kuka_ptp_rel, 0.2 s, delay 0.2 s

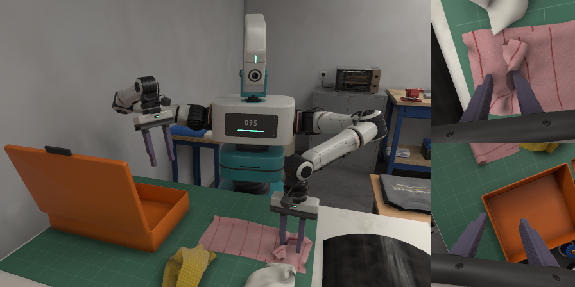R joints 137 73 -106 118 -62 94 -4, 369 -284 203, 16 21 -97, 78 -62 -1, 60. L joints 107 30 -114 87 -74 75 42, 513 158 14, 0 -1 -100, -18 -98 1, 36. Torso joints 404. Base. Camera 1317 96 629, -92 -19 -34, -19 98 -1

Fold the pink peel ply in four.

L: PTP_REL {A1 -0.04, A2 0.01, A3 0.03, A4 -0.10, A5 0.07, A6 0.06, A7 -0.19}
L: GRIP(34.5)
